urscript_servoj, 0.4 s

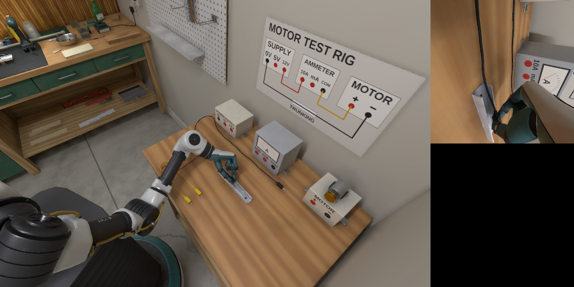R joints 32 -1 76 -54 -89 -1, 505 -380 35, -46 -65 -60, 87 -46 -17, 1, tips 18 35 124, 16 57 125, 6 45 63, -11 43 56, -22 42 51. Torso joints 305. Base. Camera 88 -530 767, 57 30 -76, 43 -90 -3
servoj([0.5511, -0.0131, 1.3202, -0.9348, -1.5522, -0.0200])
rq_move(252)
set_thumb([0.018, 0.035, 0.124])
set_index([0.016, 0.057, 0.125])
set_middle([0.006, 0.045, 0.063])
set_ring([-0.011, 0.043, 0.056])
set_little([-0.022, 0.042, 0.051])
set_torso([0.305])
set_base([0.000, 0.000, 0.0000])

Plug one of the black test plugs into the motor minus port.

servoj([0.4516, 0.1578, 1.4620, -0.7668, -1.5636, -0.0678])
rq_move(255)
set_thumb([0.019, 0.054, 0.117])
set_index([0.019, 0.038, 0.117])
set_base([0.000, 0.000, -0.0001])
